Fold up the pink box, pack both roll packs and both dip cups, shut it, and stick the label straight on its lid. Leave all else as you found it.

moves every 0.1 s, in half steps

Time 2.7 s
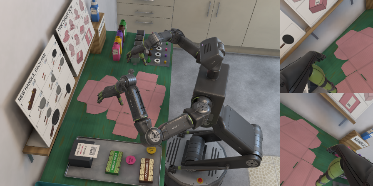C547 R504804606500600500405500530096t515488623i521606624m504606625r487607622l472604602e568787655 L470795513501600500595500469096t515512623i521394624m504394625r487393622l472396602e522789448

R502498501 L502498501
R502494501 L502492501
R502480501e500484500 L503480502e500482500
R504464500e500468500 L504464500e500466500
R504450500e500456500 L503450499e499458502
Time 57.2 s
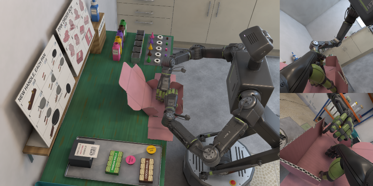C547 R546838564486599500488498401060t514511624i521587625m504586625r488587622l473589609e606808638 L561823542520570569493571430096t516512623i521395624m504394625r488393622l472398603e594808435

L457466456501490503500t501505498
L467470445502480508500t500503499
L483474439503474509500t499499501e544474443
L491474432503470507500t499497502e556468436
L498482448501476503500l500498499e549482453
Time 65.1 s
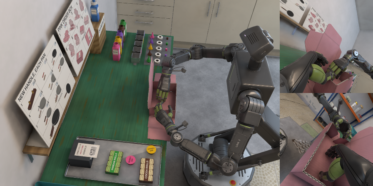C547 R546838564485599500488498401061t514511624i520587625m504586625r488587622l473589609e606808638 L547820527518518597584549475030t525468623i521424625m504423625r488422621l472420609e621830435

R501470510 Lt490514502
R500424514
R503392521496502500500t500499500e489450521 Li500499500
R513398532488504497500t500499500 L503518502t489513501
R523426546478506493500
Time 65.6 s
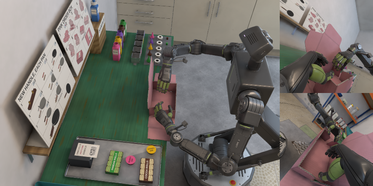C547 R548819569487599497486495401063t515508624i521586626m504586625r488587622l473589609e604800642 L547820527518518597584549475032t526470623i521423625m504423625r488422621l472420609e621830435

R529454555469508492500
R531472558467508493500
R531478558467508493500
R533492552466508497500
R535506549465510503500
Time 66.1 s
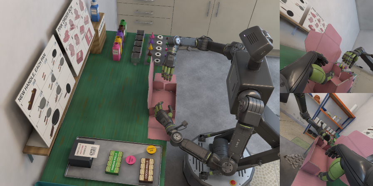C547 R557811583490594468479467408063t515508624i521586626m504586625r488587622l473589609e622803655 L547820527518518597584549475032t526470623i521423625m504423625r488422621l472420609e621830434

R536516544465510506500
R535520542467510510500
R536522540468510513500
R536524540467510510500
R534524539467510510500
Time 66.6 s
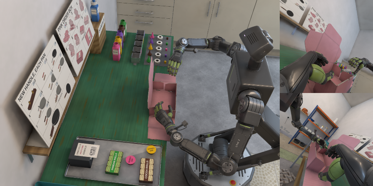C547 R566815594477579442475438425063t515508624i521586626m504586625r488587622l473589609e649808662 L547820527518518597584549475032t526470623i521423625m504423625r488421621l472420609e621830434

R534524539467512510500
R533524538469512511500
R533526538469510511500e568562458
R533530533469512511500e564576439
R533536531472518510500e564576427
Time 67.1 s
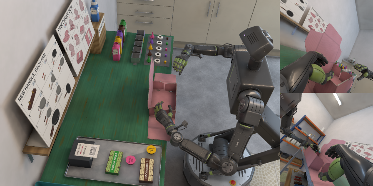C547 R575821604462555426476417450063t515508624i521586626m504586625r488587622l473589609e669821654 L547820527518518597584549475032t526470623i521423625m504423625r488421621l472420609e621830435

R528546523480524509500
R525554514487528508500
R522556510490532508500
R521556509490532508500
R519556508490532508500
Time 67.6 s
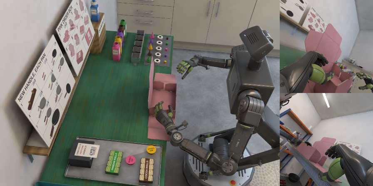C547 R582834610438541433473409469063t515508624i521586626m504586625r488587622l473589609e687834634 L547820527518518597584549475032t526470623i521423625m504423625r488421621l473420609e621830435

R517554506490534508500e542528420
R512552503494534506500
R507550500495534504500
R502546497496536502500
R500544493498536503500e517512423
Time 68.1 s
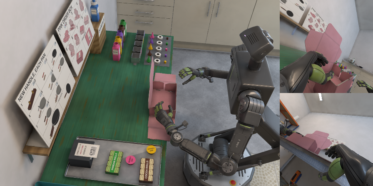C547 R585848612417533455471406484063t515508624i521586626m504586625r488587622l473589609e695841611 L547820527518518597584549475032t525470623i521423625m504423625r488421621l473420609e621830435

R495544492501536503500e510510426
R488544492499534502500e496512421
R461534494499532502500e471520427
R436524496500530500500e452524442
R450512496500518500500
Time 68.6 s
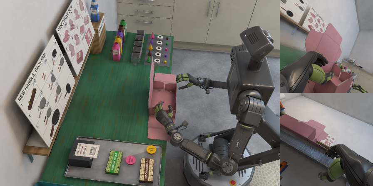C547 R577858612406531483470405495063t515508624i521586626m504586625r488587622l473589609e691845592 L547820527518518597584549475032t525470623i521423625m504423625r488421621l473420609e621830435

R481504497
R497500501
hold
R499494502
R498468499500498496500
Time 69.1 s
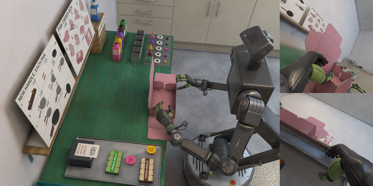C547 R575858612406531485470405495063t515508624i521586626m504586625r488587622l473589609e689846590 L547820527518518597584549475032t525470623i521423625m504423625r488421621l472420609e621830435

R498440499502494494500
R496434502503486492500e528484568
R495440504502478489500
R494450506503472488500
R493460507504468486500
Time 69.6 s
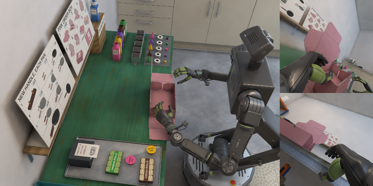C547 R575844611411538474464407489063t515508624i521586626m504586625r488587622l473589609e695841610 L547820527518518597584549475033t526470623i521423625m504423625r488421621l472420609e621830435

R493464507507466485500
R491462506507466485500
R489462502506466487500e466452607
R487462499507466490500e457452596
R485462497508466491500
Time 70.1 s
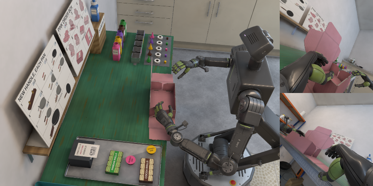C547 R573834611429550451459414471063t515508624i521586626m504586625r488587622l473589609e688829640 L547821527518518597584549475033t526471623i521423625m504423625r488421621l473420609e621830435

R483462496508466491500
R482464495508464491500
R478464493507464493500
R472466489505464496500e421470542
R468470484504464498500
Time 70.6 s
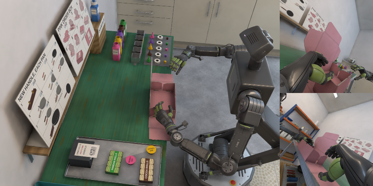C547 R569824609455559433467419451063t515508624i521586626m504586625r488587622l473589609e669819656 L547821527518518597584549475033t526471623i521423625m504423625r488421621l473420609e621830435

R466470483504464498500
R464470482504464498500
R463470469501466498500
R463472457500466500500
R465474444499468502500
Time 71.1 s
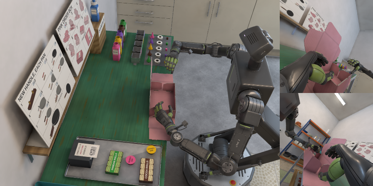C547 R560816601480561423485421441063t515508624i521586626m504586625r488587622l473589609e643818655 L547821527518518597584548475033t526471623i521423625m504423625r488421621l473420609e621830434

R468478436497474501500e418502468
R476490430496484500500
R485502428494494501500
R490512431502500501500
R493518441510500499500
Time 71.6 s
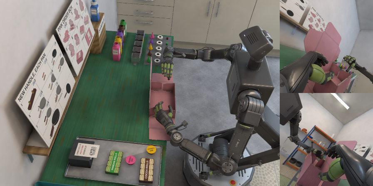C547 R555815583491559420493419441063t515508624i521586626m504586625r488587622l473589609e629821646 L547821527518518597584548475033t526471623i521423625m504423625r488421621l473420609e621830434

R496516459523500498500
R496510476531502496500
R495508485535502497500e480462520
R495508485537500495500
R497508486538500496500
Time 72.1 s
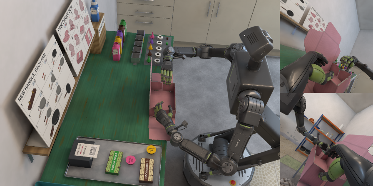C547 R554819576493579439490439421063t515508624i521586626m504586625r488587622l473589609e623815648 L547821527518518597584548475033t526471623i521423625m504423625r488421621l473420609e621830434

R497508486538500496500
R497510486535500497500
R498512489535500497500
R499514490537500495500
R499512490534500496500
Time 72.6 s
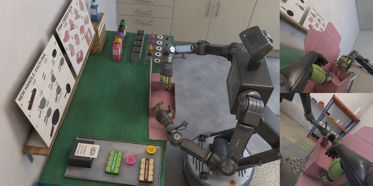C547 R553823574496594467488466406063t515508624i521586626m504586625r488587622l473589609e615807648 L547821527518518597584548475033t526471623i521423625m504423625r488421621l473420609e621830434

R499508494523500498500
hold
hold
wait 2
R501498498
R500498496
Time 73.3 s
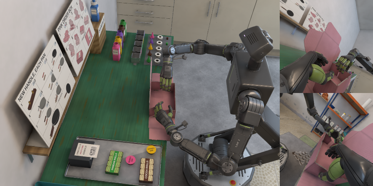C547 R553825574498598480488479403063t515508624i521586626m504586625r488587622l473589609e613804647 L547821527518518597584548475033t526471623i521423625m504423625r488421621l473420609e621830434

R500498496
hold
hold
R499502502499496494500t500506500i500496499m500494500r500494500l500493500
R501504503500492488500t500512500i500490499m500488500r500488500l500487500
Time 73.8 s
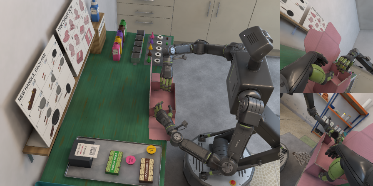C547 R553825573499598479489479403061t515509624i521585626m504585625r488586622l473587609e612805646 L547821527518518597584548475033t526471623i521423625m504423625r488421621l473420609e621830434

R501504503503492485500t500512500i500489500m500488500r500488500l500488500
R498502503503492485500t500502500i500488500m500488500r500488500l500488500
R499502502501490487500t500497500i500489500m500489500r500488500l500488500
R499504502501490487500t500496500i500488500m500489500r500488500l500488500
R501504503503492485500i500489500m500488500r500488500l500489500
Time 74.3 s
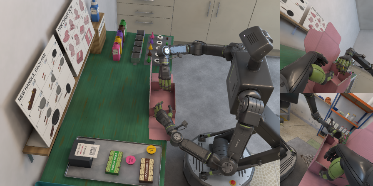C547 R554826574514597481495482402038t515513625i521567625m504566625r488566622l472566609e607804642 L547821527518518597584548475033t526471623i521423625m504423625r488421621l472420609e621830434

R501504503500492486500t500503500i500496500m500499500r500496500l500498500
R502504504500492486500t501515498i500497498m500499499r500498500l500499500
R504504505500492486500t500507500i500496500m500497500r500498500l500498500
R504504505498492484500t500514500i500497500m500496500
R504504505498494484500t500500501i500498501m500496501
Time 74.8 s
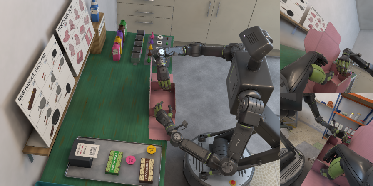C547 R555827575529594482499482402022t515522624i521559625m504559625r488559622l472560609e603803638 L547821527518518597584548475033t526471623i521423625m504423625r488421621l472420609e621830434

R506504506500494486500t501509498i500497499m500499499r500496500l500497500
R506506506500492486500t502521493i500490496m500496497l500497500
R503508507499490487500t504536486i499481493m500490496r500500499l500501500
R501510506499490487500t504534486i499483493m500490497r500496500l500496500
R503508507499490487500t503524489i499486494r500496500
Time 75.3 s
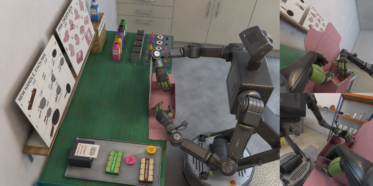C547 R557829577541590484504480402000t516539621i520552623m504553623r488556621l472558609e600803634 L547821527519518597584548475033t526471623i521423625m504423625r488421621l473420609e621830434

R505510508499488487500t503523489i499482491m501492497r500494500l500493500
R502518508500486488500t503520491i499481492m501491497r500495500l501495500
R503522507502486489500t502516494i499485494m501493498
R507522504t500511496i499487495m501495499
R507520504504496498500t498504499i501488496m501496499r501496498
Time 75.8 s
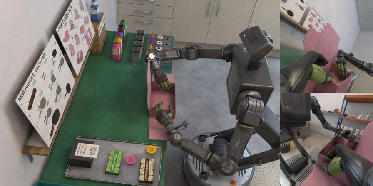C547 R557830579551585487512478403000t517542620i518554625m504552624r487549622l473550609e596802628 L547821527518518597584548475033t526471623i521423625m504423625r488421621l472420609e621830435

Rt499502500i502491497m500497499r501497498
Rt499500501i501492498m500498499r500498499
R505512503t499498501i500494498m500499500r500501500
Rt499504499i500493497
R502506504t501511495i499489495m500497498
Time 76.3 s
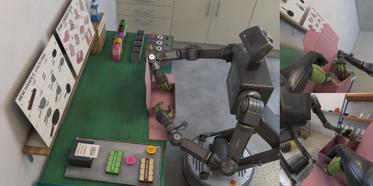C547 R557832579552585488513479403000t517539622i521554626m504552625r488548621l473550609e596803628 L547821527518518597584549475033t526471623i521423625m504423625r488420621l472420609e621830435

R502502504t501513494r500498499
R502500504t501514494i499486495m500495498l500499500e500492507
R505498503t501513495e502494508
R511498502
R516500501
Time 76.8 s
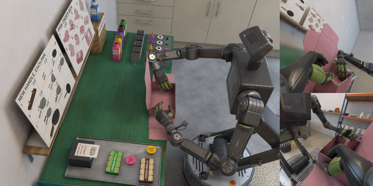C547 R557831579552585488513479403000t517540622i521554626m504551625r488547621l473549609e596802629 L547821527518518597584549475034t526471623i521423625m504423625r488420621l472420609e621830435

R519500500t502514495
R517500499
hold
hold
hold
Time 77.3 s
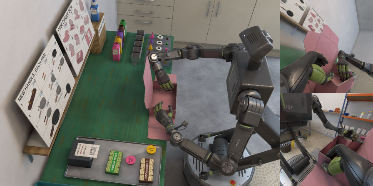C547 R560831578552585488513479403000t518540622i521554626m504550624r488547620l473549609e598803631 L547820527519518597584549475034t526472623i521423625m504423625r489420621l472420609e621830435

R505498503502504501500t501510496i499491496m500498499
R505494503502510504500t500502499i500498499m500499500
R504492505501512506500t500498500i500502500m500502500r500502500l500502500
R503490507503514507500t500496500i500504500m500504500r500504500l500504500
R501478503503518514500t500493501i500508500m500509500r500510500l500507500
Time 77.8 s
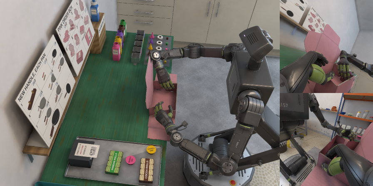C547 R561830579548587486505481402002t518538622i521557626m504552625r488548620l473551609e601803635 L547820527519518597584549475034t526472623i521423625m504423625r489421621l472420609e621830435

R501462498502522523500t499480502i500524500m500520500r499525501l500526500
R501448498500524529500t498470502i500525500m500530500r499535501l500529501
R502442504498524529500t498477501i500522499m500523500r500528501l499526500
R508448513490524527500i500510499m500515500l500515499
R515462521484522525500r501505500l501508499
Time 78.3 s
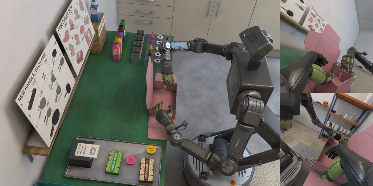C547 R560818579521595476489478403060t516509624i521586625m504583625r487585622l472585610e611801648 L547820527519518597584549475034t526472623i521423625m504423625r489421621l472420609e621830435

R521484530477520521500l501504499e577504554
R525500535473518516500e587512549
R527510539471518515500l500501500
R527512539469518515500l499504499
R525512538469516515500
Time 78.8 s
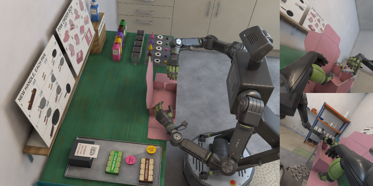C547 R566817588499588452478453415063t515508624i521586625m504586625r488586622l473588610e635804660 L547820527519518597584549475034t526472623i521423625m504423625r489421621l472420609e621830435

R527514536471516515500l500502499
R527514536471518515500
R527514536471518515500l500499500
R525514535471516515500e578526493
R526514533471516515500e575556472
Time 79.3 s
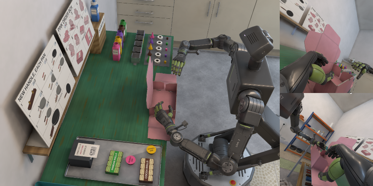C547 R573819598477570432475429435063t515508624i521586625m504586625r488586622l472589609e659807663 L547820527519518597584549475034t525472623i521423625m504423625r488421621l472420609e621830435

R526516533470518516500e572578451
R527518532471518515500e567588434
R523528527474520514500e562590419
R522540521479524515500e558578414
R520548513482528512500e558560418
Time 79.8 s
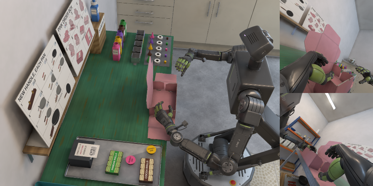C547 R579825607453547425477412460063t515508624i521586625m504586625r488586622l472589609e677828646 L547820527519518597584549475034t525472623i521423625m504423625r488421621l472420609e621830435

R519554508484530511500e555548419
R517554506485530512500e549542417
R516554508485532512500e541538415
R515554507485532512500e529538407
R514554504487532513500e515540393
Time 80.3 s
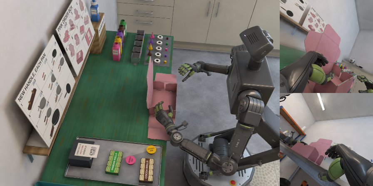C547 R584839610428529437479404480063t515508624i521586625m504586625r488586622l472589609e689840622 L547820527519518597584549475034t525472623i521423625m504423625r488421621l472420609e621830435

R507550500489532514500e504534395
R500548496491532513500e501522417
R496546495492534512500e497516427
R494546494494534513500e488514426
R490546493494534513500
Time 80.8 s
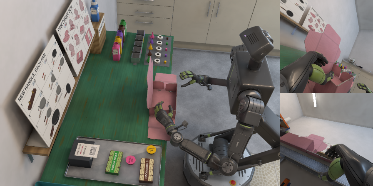C547 R584852611409514461488401494063t515508624i521586625m504586625r488586622l472589609e689846598 L547820527519518597584549475034t525472623i521423625m504423625r488421621l472420609e621830435

R480542494495534511500
R448532495495530511500e449516465
R420524498498526511500e437518495
R440512501498514506500e455512504
R477504499
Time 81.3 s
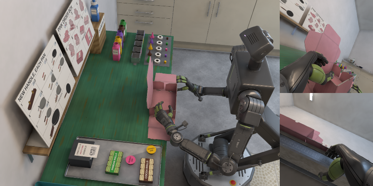C547 R572859611401503485497400500063t515508624i521586625m504586625r488586622l472589609e676850590 L547820527519518597584549475034t525471623i521423625m504423625r488421621l472420609e621830435

R497500501
hold
hold
hold
R499502502
R498502503
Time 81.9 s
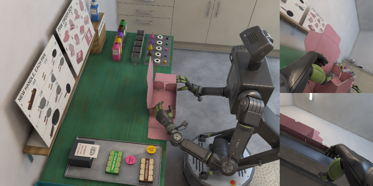C547 R571860611401503484497400500063t515508624i521586625m504586625r488586622l472589609e676850590 L547820527519518597584549475034t525471623i521423625m504423625r488421621l472420609e621830435

R496500502500502500500
R497500501
hold
hold
R490504501
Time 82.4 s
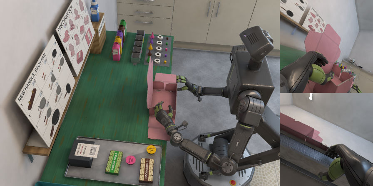C547 R571860611401503485497400500063t515508624i521586625m504586625r488586622l472589609e676850589 L547820527519518597584549475034t525471623i521423625m504423625r488421621l472420609e621830435

R483500501501498498500
R486472500501494498500
R493444500500490500500
R499434502499484497500e528494535
R499438502502476494500
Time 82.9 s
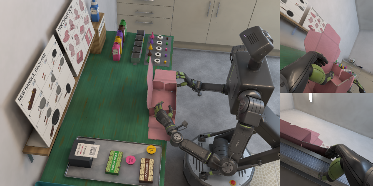C547 R569849611403505475495400499063t515508624i521586625m504585625r488586622l472589609e678850593 L547820527519518597584549475034t525471623i521423625m504423625r488421621l472420609e621830435

R498450503504472491500m500501500
R495460504506468487500
R495466504507468485500
R495466504507468485500m500502500e493486567
R495464504508470484500e486488558
